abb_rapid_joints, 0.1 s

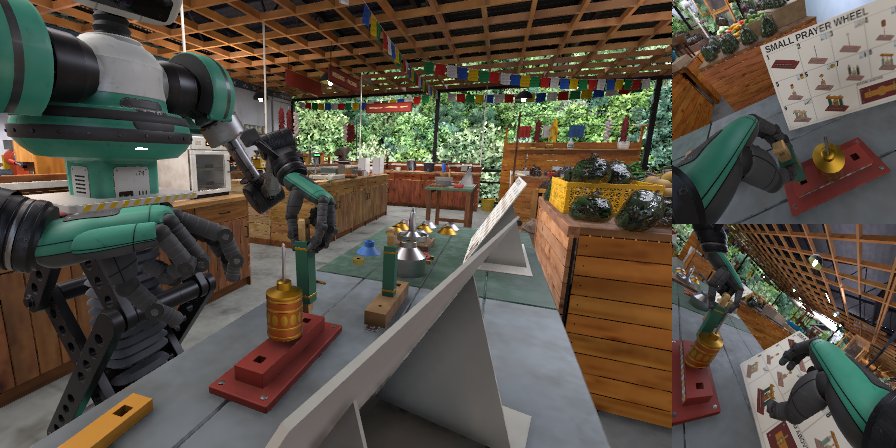R joints -8 47 5 107 107 -46 -64, 459 -241 195, 37 45 -81, 52 62 59, 56, tips 15 12 124, 24 82 125, 6 83 125, -10 40 66, -21 39 60. L joints 19 26 -37 124 15 -79 55, 430 31 181, 4 -31 -95, -100 0 -4, 20, tips 15 -28 124, 24 -62 125, 7 -63 125, -10 -42 56, -22 -42 51. Torso joints 355. Base. Camera 730 -495 336, -41 89 -19, 91 42 1
T_ROB_R: MoveAbsJ [-7.7,47.0,4.7,107.3,107.0,-46.2,-63.5], vmax, fine, tool0;
T_ROB_R: g_MoveTo 56.0;
T_ROB_R: Set_thumb [15.1,11.5,124.2];
T_ROB_R: Set_index [23.7,82.4,125.4];
T_ROB_R: Set_middle [6.0,82.6,125.1];
T_ROB_R: Set_ring [-9.6,40.4,66.2];
T_ROB_R: Set_little [-21.4,39.2,59.6];
T_ROB_L: MoveAbsJ [18.5,26.2,-37.4,124.3,14.8,-79.5,54.6], vmax, fine, tool0;
T_ROB_L: g_MoveTo 20.0;
T_ROB_L: Set_thumb [14.8,-27.8,124.2];
T_ROB_L: Set_index [23.8,-62.5,125.2];
T_ROB_L: Set_middle [6.6,-63.2,125.0];
T_ROB_L: Set_ring [-9.9,-42.1,55.9];
T_ROB_L: Set_little [-21.8,-41.6,50.9];
Set_torso [355.3];
Set_base [0.0,0.0,0.0];

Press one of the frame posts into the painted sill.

T_ROB_R: MoveAbsJ [-7.7,47.0,4.7,107.3,107.1,-46.2,-63.6], vmax, fine, tool0;
T_ROB_R: g_MoveTo 56.5;
T_ROB_R: Set_thumb [15.2,10.7,124.2];
T_ROB_R: Set_index [23.7,82.8,125.4];
T_ROB_R: Set_middle [6.0,82.8,125.1];
T_ROB_R: Set_ring [-9.7,40.5,66.3];
T_ROB_R: Set_little [-21.2,39.2,60.1];
T_ROB_L: MoveAbsJ [18.3,26.3,-37.3,124.5,14.8,-79.3,54.6], vmax, fine, tool0;
T_ROB_L: g_MoveTo 5.4;
T_ROB_L: Set_thumb [18.1,-58.2,112.4];
T_ROB_L: Set_index [21.8,-47.3,119.7];
T_ROB_L: Set_middle [5.5,-48.3,118.2];
T_ROB_L: Set_ring [-10.4,-41.7,56.5];
T_ROB_L: Set_little [-21.1,-40.7,51.5];
Set_base [0.0,-0.2,0.0];
